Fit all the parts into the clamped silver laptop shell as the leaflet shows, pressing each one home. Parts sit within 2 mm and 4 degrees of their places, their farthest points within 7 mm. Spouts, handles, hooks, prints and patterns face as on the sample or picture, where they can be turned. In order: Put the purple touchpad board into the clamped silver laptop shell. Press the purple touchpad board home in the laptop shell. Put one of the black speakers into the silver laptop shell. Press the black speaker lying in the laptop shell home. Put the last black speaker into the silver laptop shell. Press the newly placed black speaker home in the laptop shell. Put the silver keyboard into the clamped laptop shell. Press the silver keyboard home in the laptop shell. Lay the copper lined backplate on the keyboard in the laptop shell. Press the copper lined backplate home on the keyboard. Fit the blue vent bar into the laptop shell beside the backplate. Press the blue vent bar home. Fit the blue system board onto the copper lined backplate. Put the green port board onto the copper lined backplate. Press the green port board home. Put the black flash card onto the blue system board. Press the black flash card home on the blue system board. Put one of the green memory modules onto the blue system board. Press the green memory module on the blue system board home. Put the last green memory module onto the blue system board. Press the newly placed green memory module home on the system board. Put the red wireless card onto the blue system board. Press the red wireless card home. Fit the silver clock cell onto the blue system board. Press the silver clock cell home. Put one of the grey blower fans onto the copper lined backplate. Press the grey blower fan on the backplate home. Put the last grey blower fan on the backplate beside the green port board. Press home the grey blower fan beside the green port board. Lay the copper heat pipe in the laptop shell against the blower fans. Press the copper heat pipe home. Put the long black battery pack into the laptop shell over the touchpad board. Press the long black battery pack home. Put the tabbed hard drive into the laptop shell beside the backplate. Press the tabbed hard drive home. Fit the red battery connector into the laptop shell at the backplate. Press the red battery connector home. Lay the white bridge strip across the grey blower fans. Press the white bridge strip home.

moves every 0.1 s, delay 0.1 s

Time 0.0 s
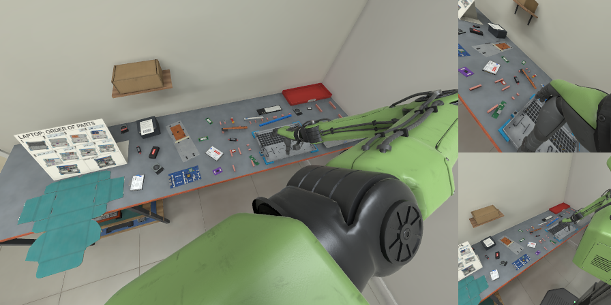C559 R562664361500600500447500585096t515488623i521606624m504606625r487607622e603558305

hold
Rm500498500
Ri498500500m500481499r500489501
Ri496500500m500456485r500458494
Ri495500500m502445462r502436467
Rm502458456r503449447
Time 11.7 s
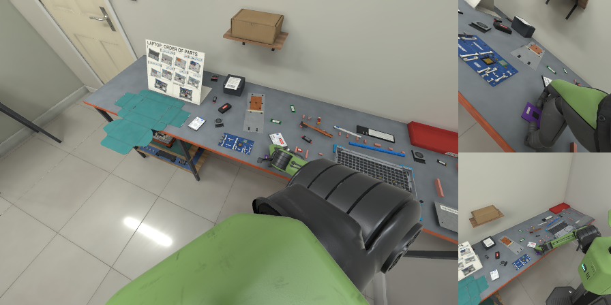C559 R550677347500600503519497598019t517523606i517569608m506544569r490541562e595606270

R500486500e499485499
R500477501e500477500
R499473500e501474501
R499473500e502474501
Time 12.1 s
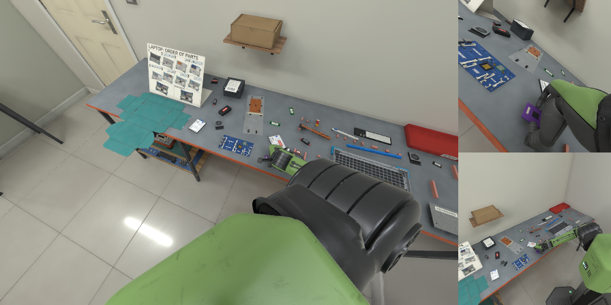C559 R550677347500600503519497598019t517523606i517569608m506544569r490541562e595606270

R500477500e501477500
R500484501e498482499
hold
hold
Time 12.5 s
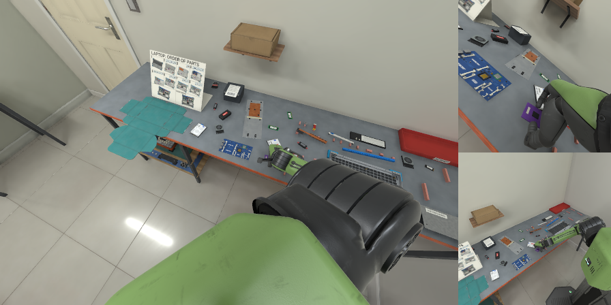C559 R550678347500600503519497598019t517523606i517569608m506544569r490541562e595607270

R500500499
hold
hold
R505497499501498500500
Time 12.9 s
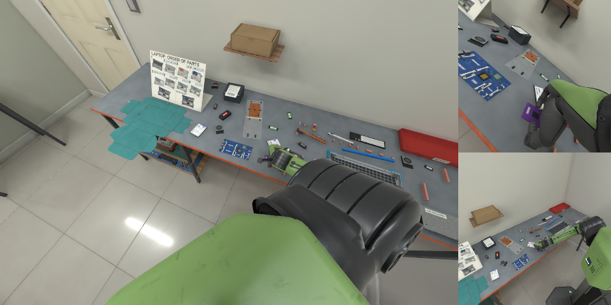C559 R550678347500600502519497598019t517523606i517569608m506544569r490541562e594606270

R513494500502497500500
R524494503502497500500
R532496507502498501500
R538497512502498501500
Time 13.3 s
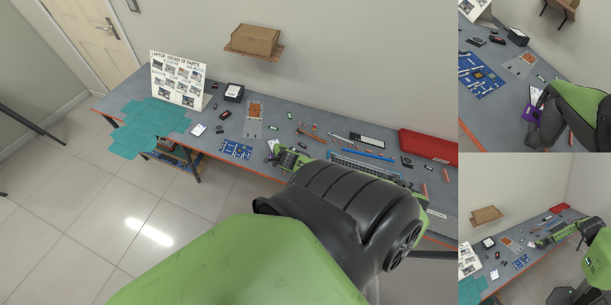C559 R559676348500600505516495599019t517523606i517569608m506544569r490541562e602595275

R540497516
R541496519
R540494521
R539492524500499500500
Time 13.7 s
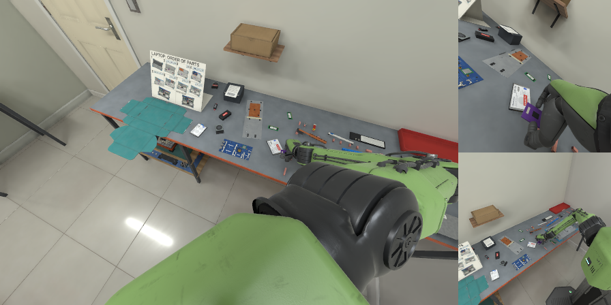C559 R573675354499600506515494599019t517523606i517569608m506544569r490541562e607582282

R538489526500499501500
R537486529
R534483530500500501500
R531480532
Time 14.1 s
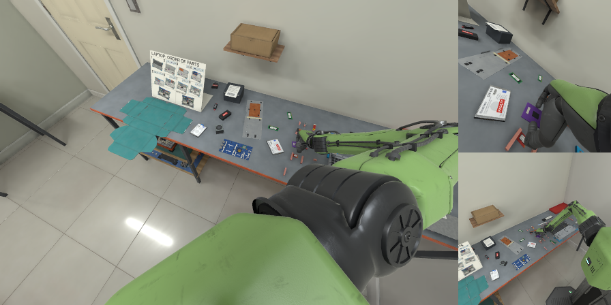C559 R590669367497600506514494599019t517523606i517569608m506544569r490541562e607566297

R527477532499500501500
R521479528
R514483521
R507490511
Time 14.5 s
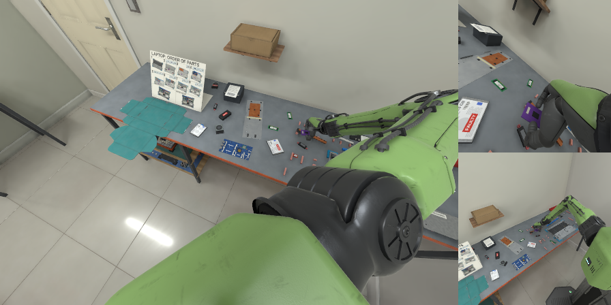C559 R599661378496600505514496599019t517523606i517569608m506544569r490541562e603557306

hold
R500499500500500500500
hold
hold
B499500499
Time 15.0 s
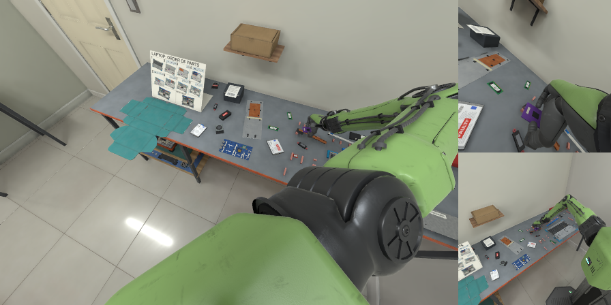C559 R600660380496600505514496599019t517523606i517569608m506544569r490541562e602556307

B492500492
B478500479
R502500497 B461501463
B448502452
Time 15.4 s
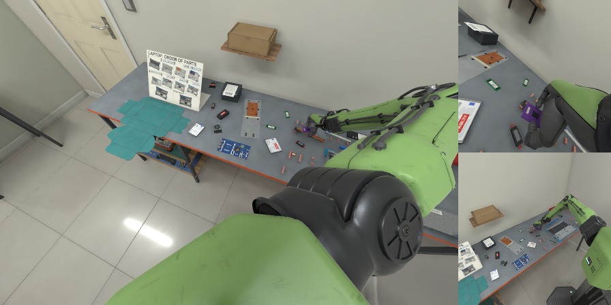C559 R600660379497600504514496599019t517523606i517569608m506544569r490541562e603556305

R505498494 B441503445
B440503445
B445503449
B454502458
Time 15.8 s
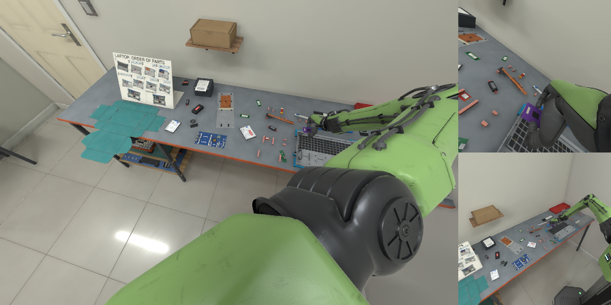C559 R600660380496600505514496599019t517523606i517569608m506544569r490541562e604557304

B468501470
B484500486
R496501503
hold
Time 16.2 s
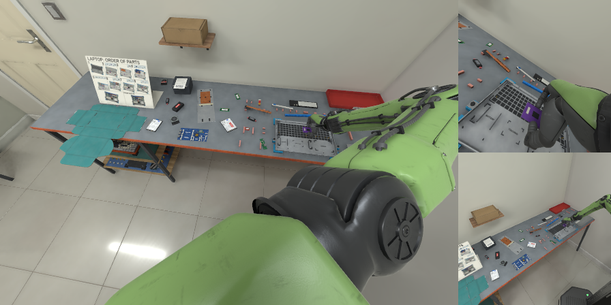C559 R600660380496600505514495599019t517523606i517569608m506544569r490541562e601557308

hold
hold
hold
R501499499
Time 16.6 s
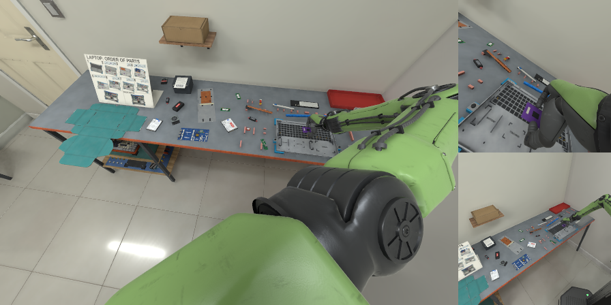C559 R600660380496600505514496599019t517523606i517569608m506544569r490541562e602557307

hold
hold
hold
hold
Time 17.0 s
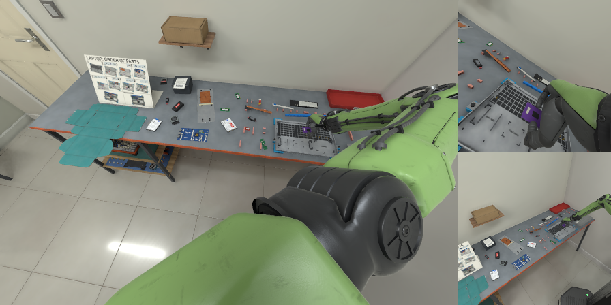C559 R600660380496600505514496599019t517523606i517569608m506544569r490541562e602556307

R500501499
R500505500e500506500
R499513501e500513500
R500521501e500521499
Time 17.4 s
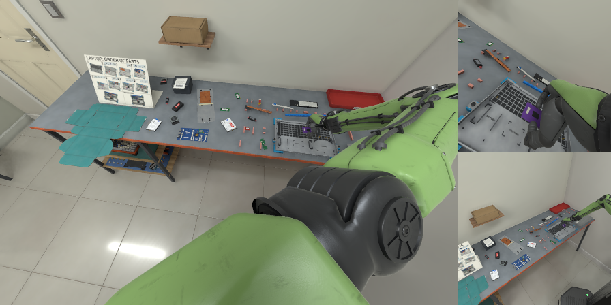C559 R600660380496600505514496599019t517523606i517569608m506544569r490541562e602558307

R500528500e502526497
R500530500e503529494
R500529501e502527496
R500527502e501525498
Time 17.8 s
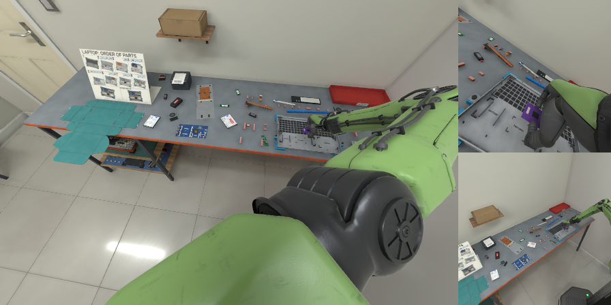C559 R600661379496600505513495599019t517523606i517569608m506544569r490541562e603557306

R499527503e501524499
R499527503e500524499
R500527503e500523500
R500524503e498521503
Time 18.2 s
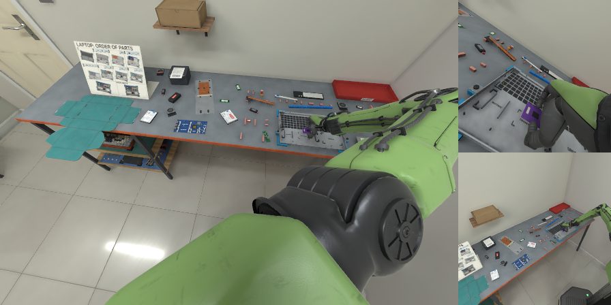C559 R600661379496600506514495599019t517523606i517569608m506544569r490541562e603559306

R500519503e497517506
R499510502
hold
hold
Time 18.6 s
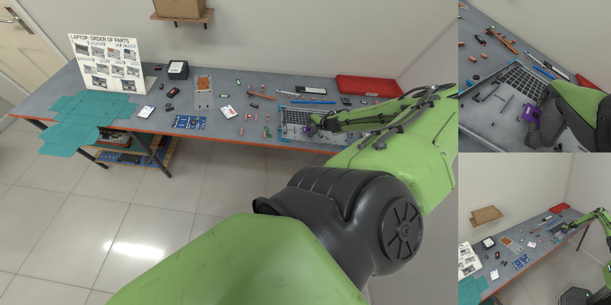C559 R600660380496600505514496599019t517523606i517569608m506544569r490541562e602556307

hold
hold
R500500501501500500500
R500499502
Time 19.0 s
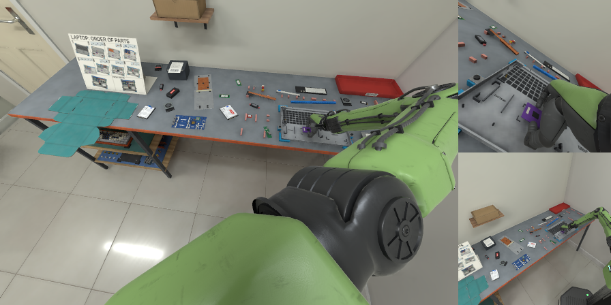C559 R600660380496600505514496599019t517523606i517569608m506544569r490541562e602557307

R500499501501500500500
hold
hold
hold
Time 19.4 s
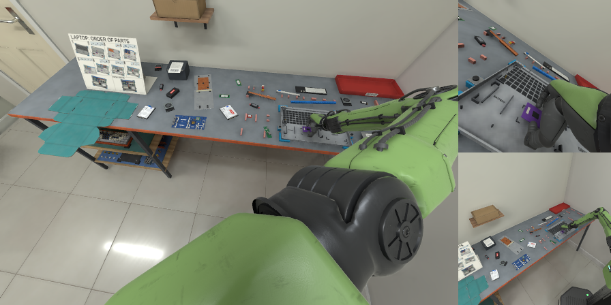C559 R600660380496600506514495599019t517523606i517569608m506544569r490541562e603557307

R500502500
R500507500e500508499
R500512500e500513499
R500512500e500512499
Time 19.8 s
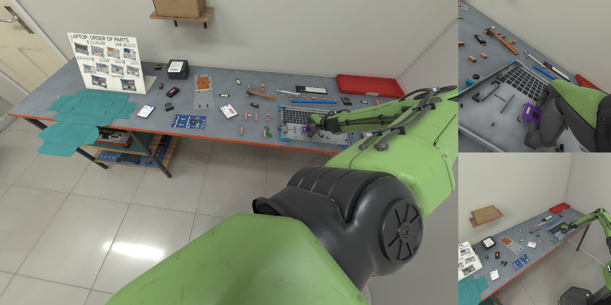C559 R600660380496600506514494599019t517523606i517569608m506544569r490541562e603557306

hold
hold
hold
hold
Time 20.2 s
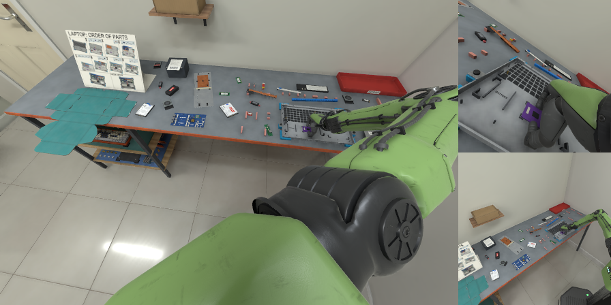C559 R600660380496600506513494599019t517523606i517570608m506544569r490541562e603557307

Rt499501500i501496499m500500499r500500499
Rt499500500i500498500
Rt500499500i500501500m500500501r500500501
Rt500498500i500502500m500500501r500500501
Rt500497500i500504500
Rt499495500i499506500
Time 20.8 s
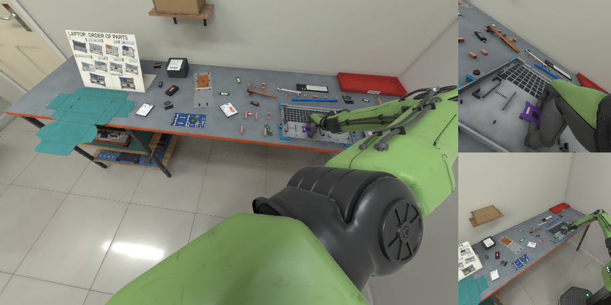C559 R600660380496600506514494599020t517522606i517571608m506544569r490541562e603557306

hold
hold
Rt500498500
hold
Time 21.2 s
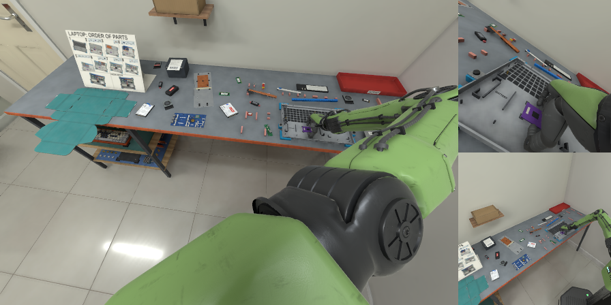C559 R600660380496600506514495599027t516518606i516576608m506544569r490541562e603557307

hold
R500499500
R500494500t501499500e501494499
R500486500t501500500e501487499
R499481499t500501500i500499500m500500503r500499502e501482499
R499482499m500500504r500499503e501483499
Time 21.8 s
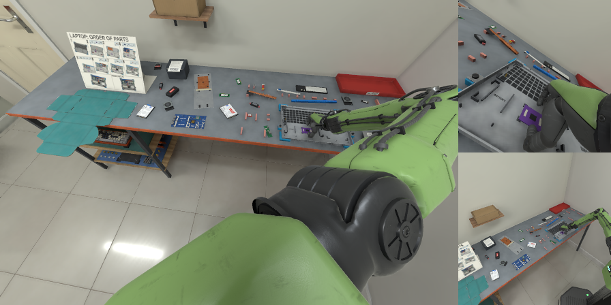C559 R600660380496600506514495599028t516517606i516576608m506544570r490541562e602557306

R500490499t500501500e501490499
R500497500m500500502r500500502
Ri500500499
hold
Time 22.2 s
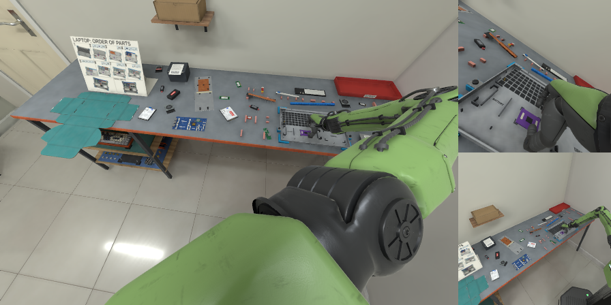C559 R600660380496600506514495599026t516518606i516575608m506544574r490540565e603557306

hold
hold
Rt508505503i500506504m500500504r500500501
Rt533521503i500524509m499505525r500499513
Rt548541493i504550502m498543550r498517542
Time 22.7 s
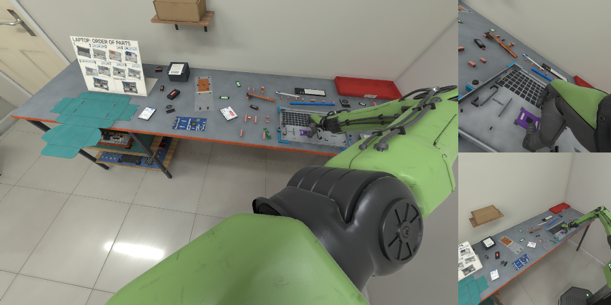C559 R600660380496600506514495599025t527524610i516583612m505543581r490539569e603557306

Rt543558478i506554490m498596533r494565551
Rt516562467i508541482m499602501r493597523
Rt493549470i507517489m500568477r495588489
Rt489527480i505507493m500515490r499539484
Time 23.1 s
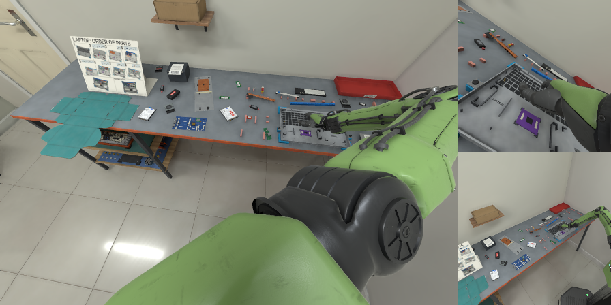C559 R600660380496600506514495599039t572585585i523638602m504641614r483617617e603557306

Rt491508496i500495505r500510492
Rt496490509i493470522m499465519r501484510
Rt490475515i490436529m500419506r503437514
Rt480462512i494419518m502406473r506407484
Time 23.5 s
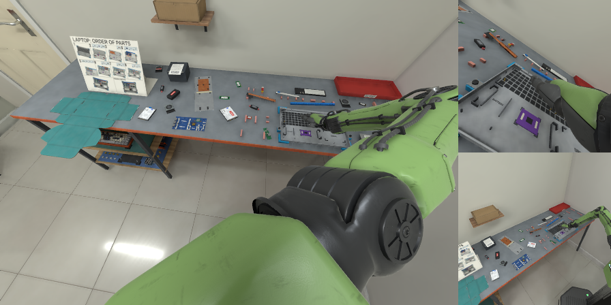C559 R600660380496600506514495599004t557592583i519612621m503610625r484617616e603557306

Rt468456499i499437504m503434454r506422457
Rt473465494r504464450
Rt483481495
Rt493492497i500497499m500498493
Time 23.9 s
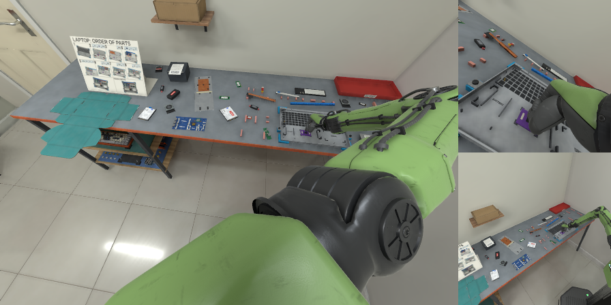C559 R600660380496600506514495599000t526547583i517552626m506544580r490540569e603557306

Ri500497499m500500495r500500497
R501500499499500500500t498498499
R501500498498499500500t497498499i500498500
R501500498498499500500
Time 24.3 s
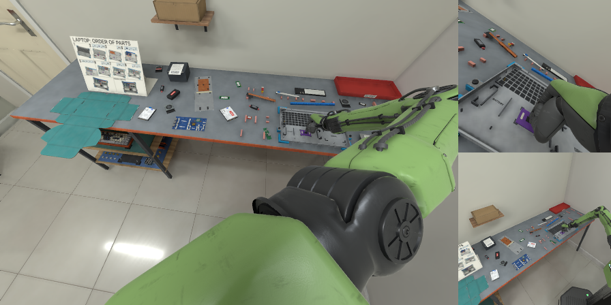C559 R600660380496600505513496599000t522545581i517549625m506544575r490540566e602557307

hold
hold
hold
R499503500e499502501
R499508500e499508501
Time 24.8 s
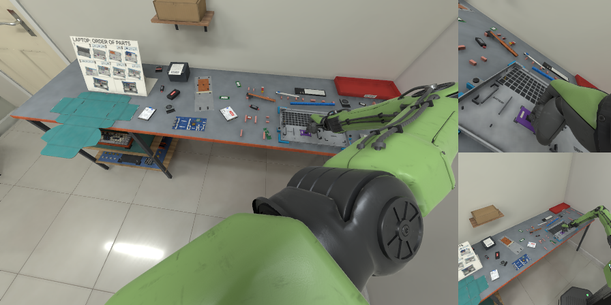C559 R600660380496600504513497599000t521544581i517546624m506544575r490540566e602556308

R500513500e499512501
R500511500e500511501
R500508498499500501500i500502501
Ri499506502
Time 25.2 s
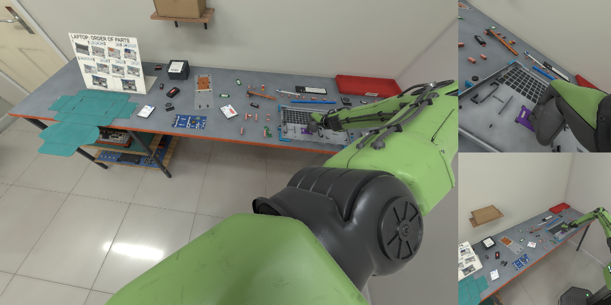C559 R601658382496600505513496599000t521543581i518543623m506544575r490540566e602556310

Ri499507502
Ri499507502
Ri498510504
R499506495i498510504
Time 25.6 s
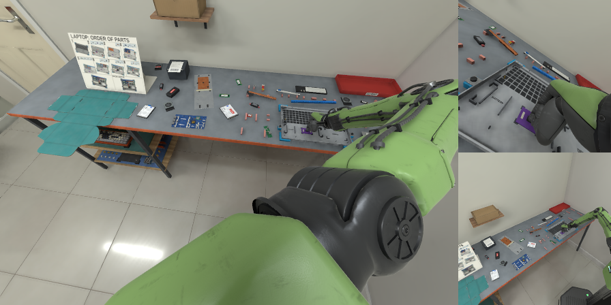C559 R601658382496600504513496599000t521544581i518543622m506544575r490540566e602555309

R499503495e502498497
R499496496i498510504e502491497
R500488497i498510503e502484498
R500478498i499505501e500478500
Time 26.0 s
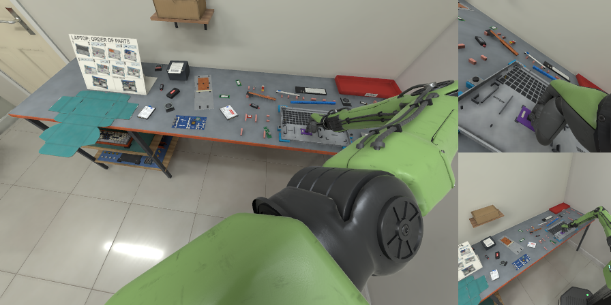C559 R600660380495600503513497599000t521544581i517550625m506544575r490540566e601556308

R499471498i500499500e499475502
R499469498i500498499e498474502
R500471498e499475502
R500472498e499476501
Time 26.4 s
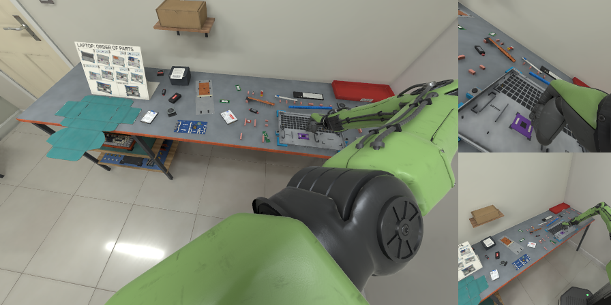C559 R600659380495600503513497599000t521544581i517548625m506544575r490540566e602557309

R500472497e500476500
R499472496e500477500
R499471496e500476500
R500472497e500476500
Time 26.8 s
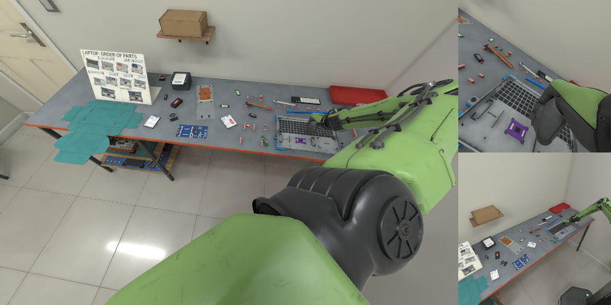C559 R600659380495600503513498599000t521544581i517548624m506544575r490540566e601555309

R500472497e500476500
R500473497e500477500
R499472497e500476500
R499472497e500476500
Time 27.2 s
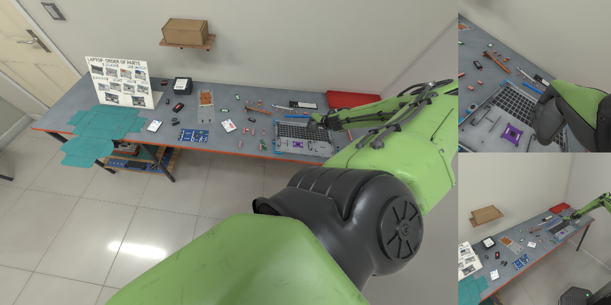C559 R600659380495600503513498599000t521544581i517548624m506544575r490540566e601555309

R499473497e500477500
R500476497e501478499
R500481497e502481497
R500489498e501489498
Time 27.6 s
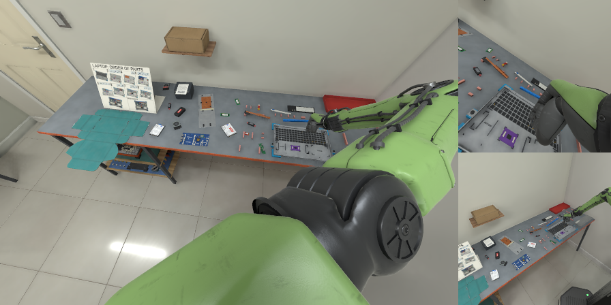C559 R600660380496600503513497599000t521544581i517548624m506544575r490540566e602556308

hold
hold
hold
hold
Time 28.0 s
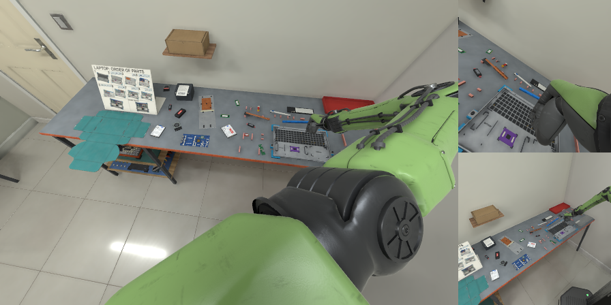C559 R600660380495600503513497599000t521544581i517548624m506544575r490540566e602556308

hold
Rt500501501
Rt500499515i499513503
Rt497484536i497535504
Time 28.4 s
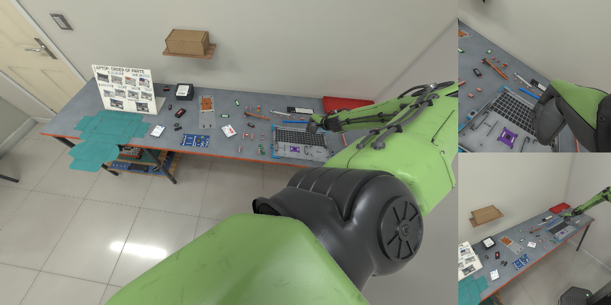C559 R600660380495600503513497599000t521544584i517551625m506544575r490540566e602556308

Rt495455541i498550500
Rt495450527i499544496
Rt497459508
hold
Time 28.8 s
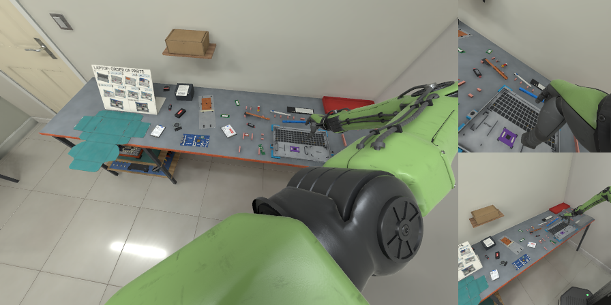C559 R600660380495600503513497599063t515496625i515603624m506544575r490540566e602556308

Rt500492498
hold
hold
R498506491500499500500t500506501i500494501
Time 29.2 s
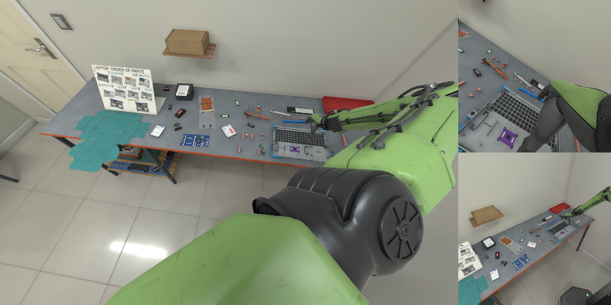C559 R600660380495600503513497599071t515488623i515606623m506544575r490540566e602556308

R495514481t500515501i500484500
R491522471500498500500t500516499i500483497
R487525466499497499500t500513494i500485490
R483526465500496499500t500512486i501487484
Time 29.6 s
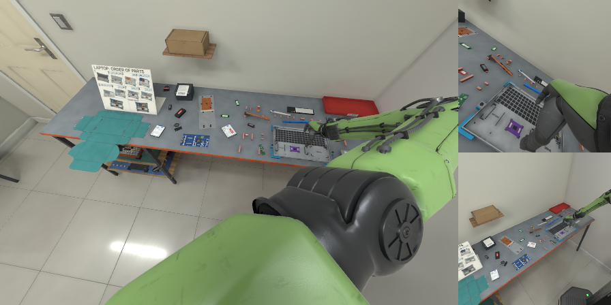C559 R597668370496600503510498599045t515505622i515586620m506544575r490540566e606563300

R479525468500496500500t501511485i502489487
R475524471500496500500t501510488i502490493
R473522473500496500500t501512494i501490498
R471520475501496499500i501495500
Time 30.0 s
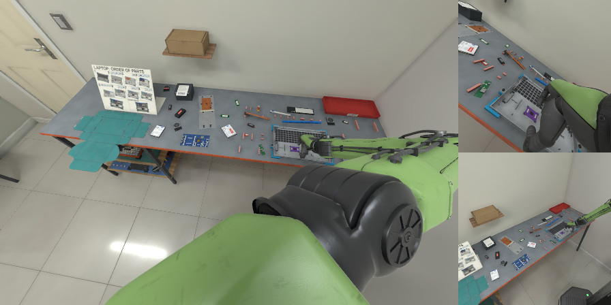C559 R589677358496600503505497600026t516517607i517573608m506544575r490540566e608572290

R468518478501496499500t500504500i500496500
R466515481501496499500
R464514483501496500500t500499500
R463512485501496500500t501502500i500499500
